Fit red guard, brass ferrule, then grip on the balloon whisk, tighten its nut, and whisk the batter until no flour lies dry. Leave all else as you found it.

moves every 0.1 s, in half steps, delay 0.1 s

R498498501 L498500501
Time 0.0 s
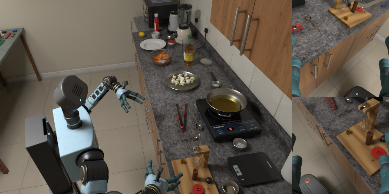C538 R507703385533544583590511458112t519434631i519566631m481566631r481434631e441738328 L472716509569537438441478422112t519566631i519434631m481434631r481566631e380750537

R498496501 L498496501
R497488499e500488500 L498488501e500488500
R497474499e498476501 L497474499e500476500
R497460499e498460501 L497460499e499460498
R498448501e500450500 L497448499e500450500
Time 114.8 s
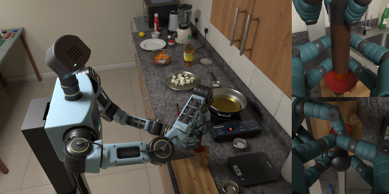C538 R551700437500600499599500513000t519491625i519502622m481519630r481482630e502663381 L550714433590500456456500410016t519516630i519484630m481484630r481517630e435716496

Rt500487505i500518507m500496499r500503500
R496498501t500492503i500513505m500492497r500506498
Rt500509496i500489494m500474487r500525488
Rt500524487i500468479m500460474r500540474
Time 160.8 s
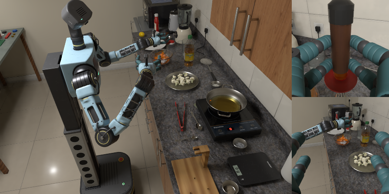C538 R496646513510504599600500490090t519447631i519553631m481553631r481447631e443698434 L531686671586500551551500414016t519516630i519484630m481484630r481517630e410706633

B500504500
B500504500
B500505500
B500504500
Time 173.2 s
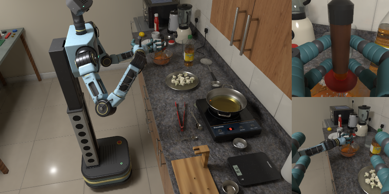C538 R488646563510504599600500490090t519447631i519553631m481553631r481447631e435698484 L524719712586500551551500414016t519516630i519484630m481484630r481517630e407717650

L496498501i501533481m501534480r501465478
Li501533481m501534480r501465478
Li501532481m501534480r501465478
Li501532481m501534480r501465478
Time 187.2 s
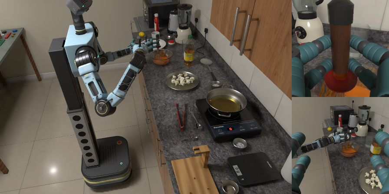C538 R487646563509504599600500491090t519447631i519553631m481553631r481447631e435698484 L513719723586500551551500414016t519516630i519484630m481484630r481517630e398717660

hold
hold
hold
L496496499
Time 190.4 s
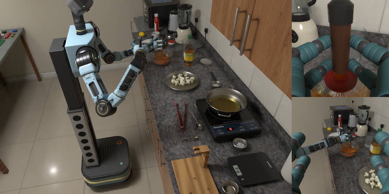C538 R488646563510504599600500490090t519447631i519553631m481553631r481447631e435698484 L522720726586500552552500414016t519516630i519484630m481484630r481517630e407715661

L396496446
L440496402
L488496383
L546498397
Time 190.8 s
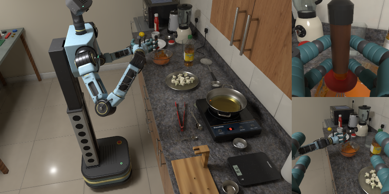C538 R487646563509504599600500491090t519447631i519553631m481553631r481447631e435698484 L510720717586500551551500414016t519516630i519484630m481484630r481517630e394718658

L589498428
L610498482
L608498534
L572498583
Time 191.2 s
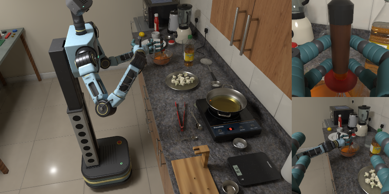C538 R488646563510504599600500490090t519447631i519553631m481553631r481447631e435698484 L524720707586500552552500414016t519516630i519484630m481484630r481517630e405718644

L525496612
L462496613
L413496590
L386496536
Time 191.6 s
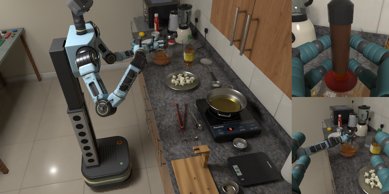C538 R488646563510504599600500490090t519447631i519553631m481553631r481447631e435698484 L527720723586500552552500414016t519516630i519484630m481484630r481517630e415714655

L384496479
L414496424e403522460
L456496393
L514498389
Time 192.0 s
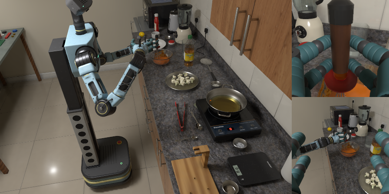C538 R487646563509504599600500491090t519447631i519553631m481553631r481447631e435698484 L511720719586500551551500414016t519516630i519484630m481484630r481517630e396718659

L562498410
L592498461
L597498510
L567498553
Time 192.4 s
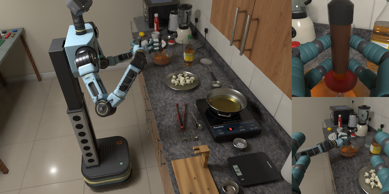C538 R488646563510504599600500490090t519447631i519553631m481553631r481447631e435698484 L520720707586500552552500414016t519516630i519484630m481484630r481517630e402719646

L527498575
L483496572
L457494551
L456486513
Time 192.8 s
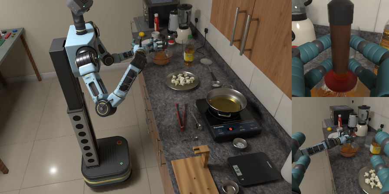C538 R488646563510504599600500490090t519447631i519553631m481553631r481447631e435698484 L525720718586500551551500414016t519516630i519484630m481484630r481517630e411716652

L469476483e456506524
L483462476
L492456484
L496456495
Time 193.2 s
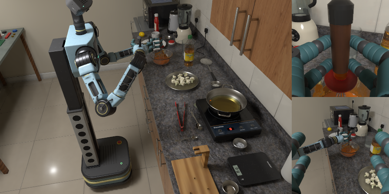C538 R488646563510504599600500490090t519447631i519553631m481553631r481447631e435698484 L520716716586500552552500414016t519516630i519484630m481484630r481517630e403717658

L497462499
L497470499
L497476499
L497480499
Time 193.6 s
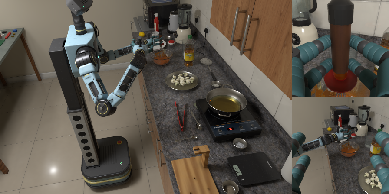C538 R488646563510504599600500490090t519447631i519553631m481553631r481447631e435698484 L520710716586500552552500414016t519516630i519484630m481484630r481517630e400716663

L497484499
L498486501
hold
L498492501t500477489i500535478
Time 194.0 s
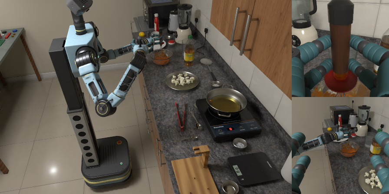C538 R488646563510504599600500490090t519447631i519553631m481553631r481447631e435698484 L520708716586500551551500414016t519516630i519484630m481484630r481517630e400715665

hold
hold
hold
hold
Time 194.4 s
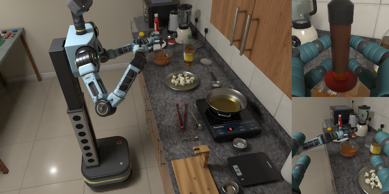C538 R488646563510504599600500490090t519447631i519553631m481553631r481447631e435698484 L520707716586500551551500414016t519516630i519484630m481484630r481517630e400715665

hold
hold
hold
hold
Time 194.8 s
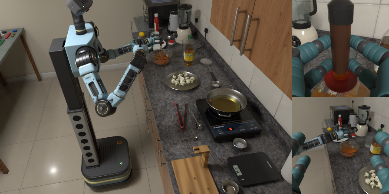C538 R488646563510504599600500490090t519447631i519553631m481553631r481447631e435698484 L520707716586500551551500414016t519516630i519484630m481484630r481517630e400715665

hold
hold
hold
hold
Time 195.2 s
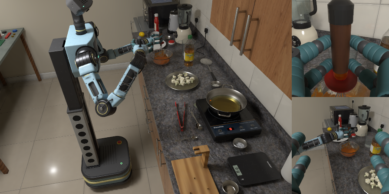C538 R488646563510504599600500490090t519447631i519553631m481553631r481447631e435698484 L520707716586500551551500414016t519516630i519484630m481484630r481517630e400715665

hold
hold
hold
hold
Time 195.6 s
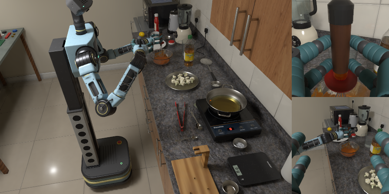C538 R488646563510504599600500490090t519447631i519553631m481553631r481447631e435698484 L520707716586500551551500414016t519516630i519484630m481484630r481517630e400715665

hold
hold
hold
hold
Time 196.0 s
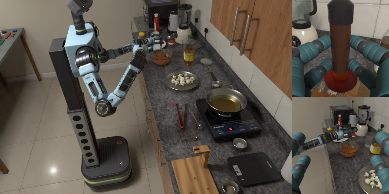C538 R488646563510504599600500490090t519447631i519553631m481553631r481447631e435698484 L520707716586500551551500414016t519516630i519484630m481484630r481517630e400715665

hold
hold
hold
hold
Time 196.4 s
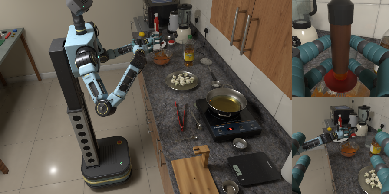C538 R488646563510504599600500490090t519447631i519553631m481553631r481447631e435698484 L520707716586500551551500414016t519516630i519484630m481484630r481517630e400715665

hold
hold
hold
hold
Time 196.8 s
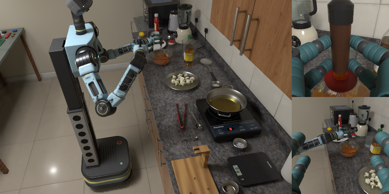C538 R488646563510504599600500490090t519447631i519553631m481553631r481447631e435698484 L520707716586500551551500414016t519516630i519484630m481484630r481517630e400715665

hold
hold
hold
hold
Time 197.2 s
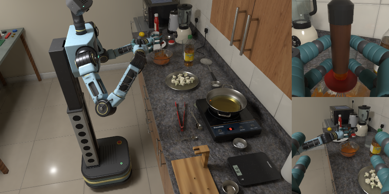C538 R488646563510504599600500490090t519447631i519553631m481553631r481447631e435698484 L520707716586500551551500414016t519516630i519484630m481484630r481517630e400715665

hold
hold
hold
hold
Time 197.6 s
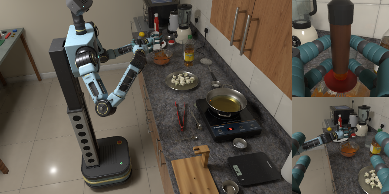C538 R488646563510504599600500490090t519447631i519553631m481553631r481447631e435698484 L520707716586500551551500414016t519516630i519484630m481484630r481517630e400715665

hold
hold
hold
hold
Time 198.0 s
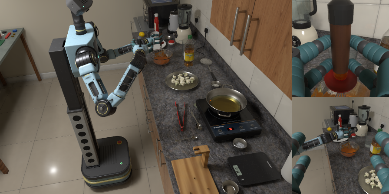C538 R488646563510504599600500490090t519447631i519553631m481553631r481447631e435698484 L520707716586500551551500414016t519516630i519484630m481484630r481517630e400715665

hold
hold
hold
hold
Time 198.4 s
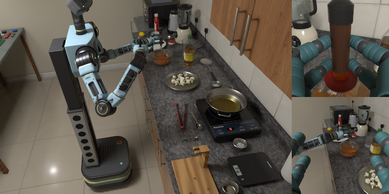C538 R488646563510504599600500490090t519447631i519553631m481553631r481447631e435698484 L520707716586500551551500414016t519516630i519484630m481484630r481517630e400715665

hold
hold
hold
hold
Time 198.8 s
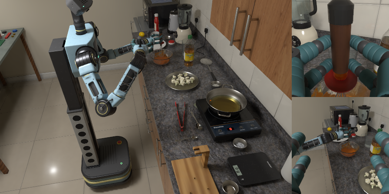C538 R488646563510504599600500490090t519447631i519553631m481553631r481447631e435698484 L520707716586500551551500414016t519516630i519484630m481484630r481517630e400715665

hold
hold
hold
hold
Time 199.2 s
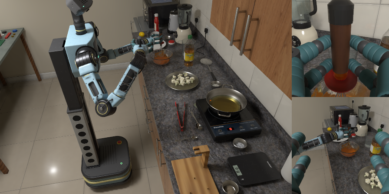C538 R488646563510504599600500490090t519447631i519553631m481553631r481447631e435698484 L520707716586500551551500414016t519516630i519484630m481484630r481517630e400715665

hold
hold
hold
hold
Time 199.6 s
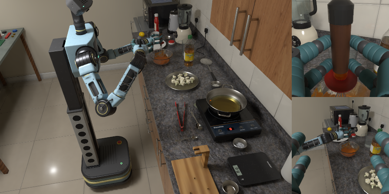C538 R488646563510504599600500490090t519447631i519553631m481553631r481447631e435698484 L520707716586500551551500414016t519516630i519484630m481484630r481517630e400715665

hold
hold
L498474501
L498446501
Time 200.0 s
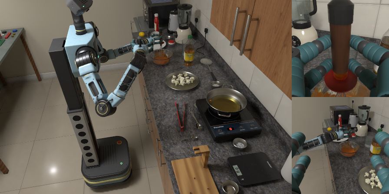C538 R488646563510504599600500490090t519447631i519553631m481553631r481447631e435698484 L520707716586500551551500414016t519516630i519484630m481484630r481517630e400715665

L497410499e499474562
L496386499e503464573
L496370499e510458577
L497362499e519454572
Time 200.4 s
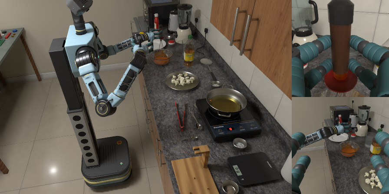C538 R488646563510504599600500490090t519447631i519553631m481553631r481447631e435698484 L520693716586500552552500414016t519516630i519484630m481484630r481517630e400712673

L499362496e527452565
L497366497e533452556
L497386497e531458544
L497412499
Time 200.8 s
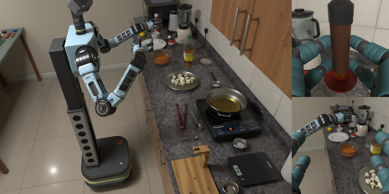C538 R488646563510504599600500490090t519447631i519553631m481553631r481447631e435698484 L520671716586500552552500414016t519516630i519484630m481484630r481517630e403704684

L497446499
hold
hold
hold
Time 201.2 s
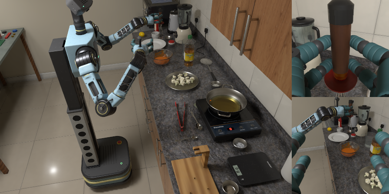C538 R488646563510504599600500490090t519447631i519553631m481553631r481447631e435698484 L520663716586500551551500414016t519516630i519484630m481484630r481517630e406700688

hold
hold
hold
hold
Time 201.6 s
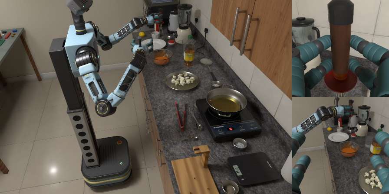C538 R488646563510504599600500490090t519447631i519553631m481553631r481447631e435698484 L520663716586500551551500414016t519516630i519484630m481484630r481517630e406700688

hold
L497496499
hold
hold
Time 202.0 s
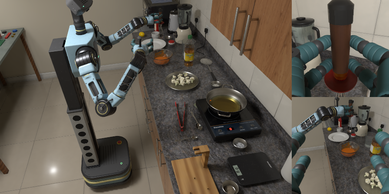C538 R488646563510504599600500490090t519447631i519553631m481553631r481447631e435698484 L520662716586500551551500414016t519516630i519484630m481484630r481517630e406700688

hold
hold
L496498499
B500498500
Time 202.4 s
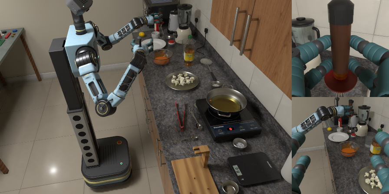C538 R488646563510504599600500490090t519447631i519553631m481553631r481447631e435698484 L520662716586500551551500414016t519516630i519484630m481484630r481517630e406700688

B500496500
B500495500
B500494500
B500492500
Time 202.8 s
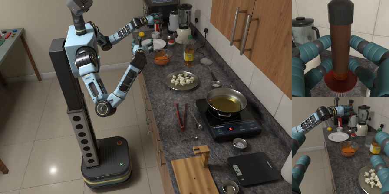C538 R488646562510504599600500490090t519447631i519553631m481553631r481447631e435698482 L520662714586500551551500414016t519516630i519484630m481484630r481517630e406700687

B500491500
B500490500
B500490500
B500490500
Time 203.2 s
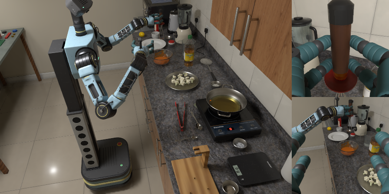C538 R489646558510504599600500490090t519447631i519553631m481553631r481447631e436698479 L521662711586500551551500414016t519516630i519484630m481484630r481517630e407700683

B500490500
L497498499 B500489500
B500489500
B500490500
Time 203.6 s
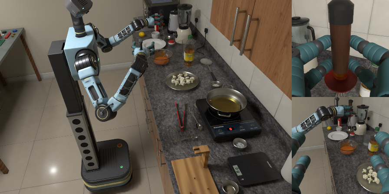C538 R490646553510504599600500490090t519447631i519553631m481553631r481447631e436698474 L522662706586500551551500414016t519516630i519484630m481484630r481517630e408700679

B500491500
B500492500
B500493500
B500495500
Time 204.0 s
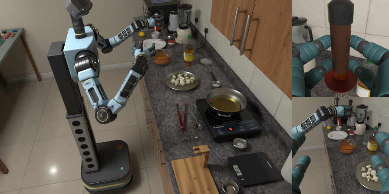C538 R490646549510504599600500490090t519447631i519553631m481553631r481447631e437698471 L523662702586500551551500414016t519516630i519484630m481484630r481517630e409700675

B500496500
B500497500
hold
hold
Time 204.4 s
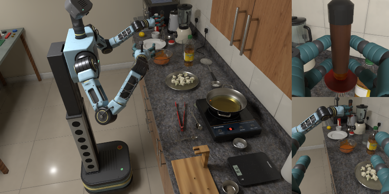C538 R490646548510504599600500490090t519447631i519553631m481553631r481447631e437698469 L523662701586500551551500414016t519516630i519484630m481484630r481517630e409700673

hold
B500499500
hold
B500498500
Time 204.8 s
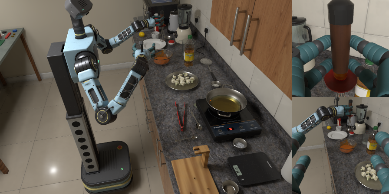C538 R490646548510504599600500490090t519447631i519553631m481553631r481447631e437698469 L523662701586500551551500414016t519516630i519484630m481484630r481517630e409700673

B500497500
hold
B500497500
B500497500
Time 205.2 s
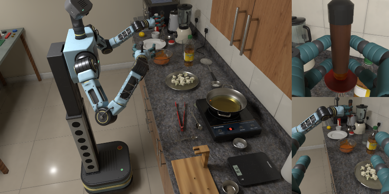C538 R491646547510504599600500490090t519447631i519553631m481553631r481447631e438698468 L523662699586500551551500414016t519516630i519484630m481484630r481517630e409700672

B500496500
B500496500
B500495500
B500495500
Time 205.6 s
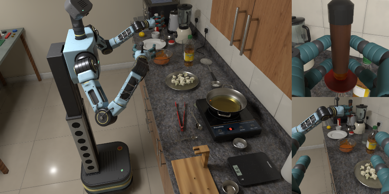C538 R491646545510504599600500490090t519447631i519553631m481553631r481447631e438698466 L523662698586500551551500414016t519516630i519484630m481484630r481517630e409700670

B500495500
B500495500
B500495500
B500495500
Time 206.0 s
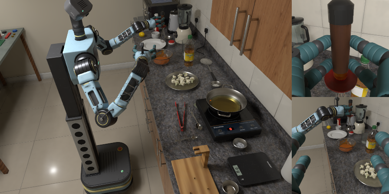C538 R491646543510504599600500490090t519447631i519553631m481553631r481447631e438698464 L524662696586500551551500414016t519516630i519484630m481484630r481517630e410700668

B500495500
B500494500
B500494500
B500494500
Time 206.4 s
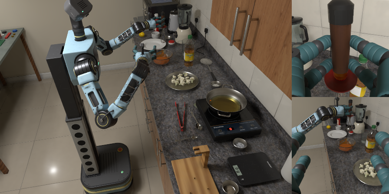C538 R492646541510504599600500490090t519447631i519553631m481553631r481447631e438698462 L524662694586500551551500414016t519516630i519484630m481484630r481517630e410700666

B500495500
B500495500
B500495500
B500495500
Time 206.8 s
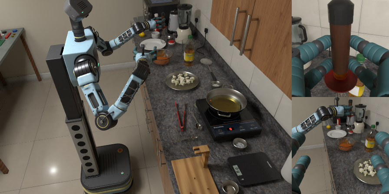C538 R492646539510504599600500490090t519447631i519553631m481553631r481447631e439698459 L524662691586500551551500414016t519516630i519484630m481484630r481517630e410700664

B500495500
B500495499
B500495500
B500495500
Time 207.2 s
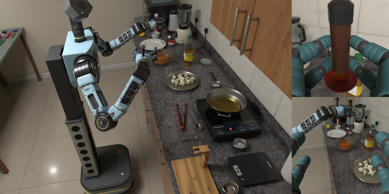C538 R492646536510504599600500490090t519447631i519553631m481553631r481447631e439698457 L525662689586500551551500414016t519516630i519484630m481484630r481517630e411700662

B500496500
B500497500
B500497500
B500497500
